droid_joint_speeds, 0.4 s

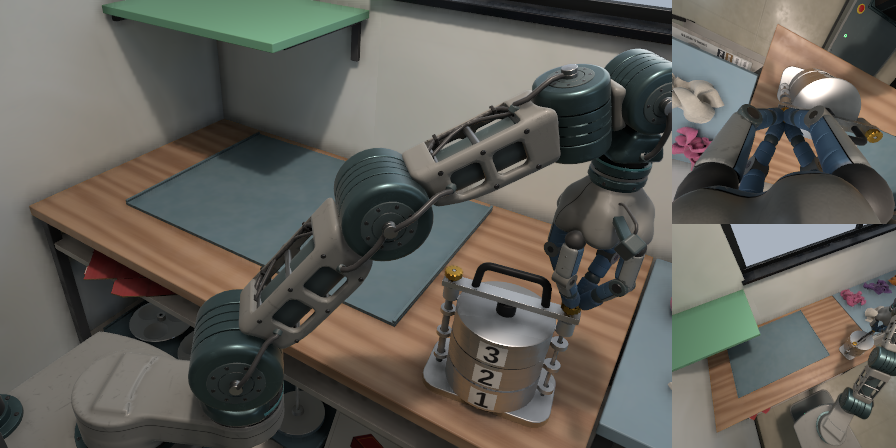R joints 63 -13 32 41 -1 108 -118, 412 -477 210, 0 0 -100, 36 93 0, 5, tips 0 -12 159, 11 0 159, 0 12 159, -11 0 159. Torso joints 480. Base. Camera -223 -524 667, 70 46 -55, 56 -83 2

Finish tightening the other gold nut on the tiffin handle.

[0.24, -0.33, 0.07, -0.08, -0.02, 0.01, -1.46, 1.00, 0.000, 0.008, -0.005, -0.011, 0.000, -0.006, 0.000, -0.011, -0.006, 0.011, 0.000, -0.006, 0.002, 0.000, 0.000, 0.000]
